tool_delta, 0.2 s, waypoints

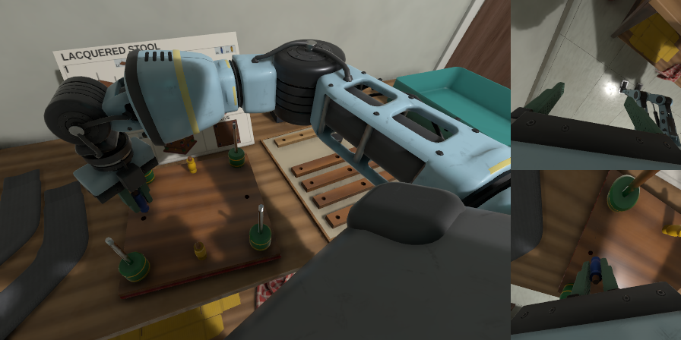R -230 382 272, 0 100 0, 58 0 81, 19. L -535 305 -289, 0 100 0, 78 0 63, 110. Base. Head -39 47. Camera 461, 0 73 68, 100 0 0

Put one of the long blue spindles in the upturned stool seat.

R507490520500500500481 L501500499 B500500500 E500500
